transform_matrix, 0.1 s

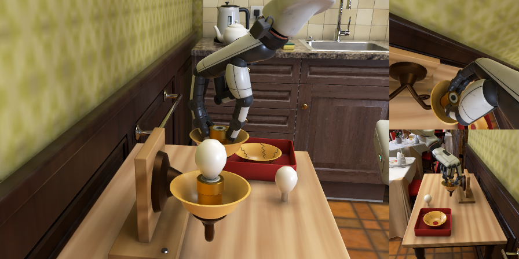R 521 409 161, 1 1 -100, 95 -31 1, 30, tips 21 40 176, 34 91 178, 9 92 178, -14 60 80, -31 60 72. Camera 332 1119 413, 30 -90 -33, -95 -32 1
matrix: 0.306 0.952 0.014 0.521 0.952 -0.306 0.007 0.409 0.011 0.011 -1.000 0.161; gripper: 0.030; thumb: 0.021 0.040 0.176; index: 0.034 0.091 0.178; middle: 0.009 0.092 0.178; ring: -0.014 0.060 0.080; little: -0.031 0.060 0.072

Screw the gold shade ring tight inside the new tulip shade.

matrix: 0.656 0.755 0.007 0.522 0.755 -0.656 -0.003 0.409 0.002 0.007 -1.000 0.161; gripper: 0.015; thumb: 0.023 0.061 0.170; index: 0.032 0.080 0.175; middle: 0.009 0.083 0.174; ring: -0.015 0.060 0.080
